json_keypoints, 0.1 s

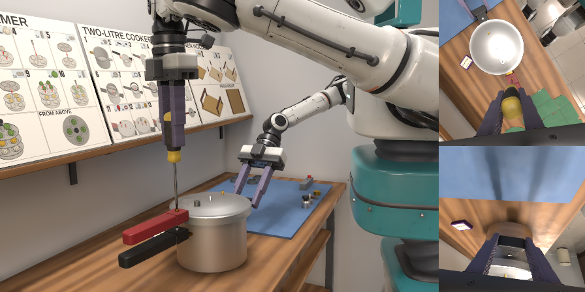R 392 -177 100, 24 66 -71, -94 34 0, 53. L 484 78 301, 0 0 -100, -79 61 0, 29. Base. Camera 194 789 412, 26 -95 -16, -97 -26 -3
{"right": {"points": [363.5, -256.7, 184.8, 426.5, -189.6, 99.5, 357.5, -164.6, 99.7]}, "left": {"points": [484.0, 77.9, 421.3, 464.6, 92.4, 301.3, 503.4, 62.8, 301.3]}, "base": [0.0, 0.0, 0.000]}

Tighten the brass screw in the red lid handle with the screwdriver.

{"right": {"points": [363.8, -256.7, 184.8, 422.0, -187.9, 99.4, 362.4, -166.3, 99.7]}, "left": {"points": [485.1, 78.0, 416.3, 478.2, 85.3, 296.3, 491.7, 70.3, 296.3]}}
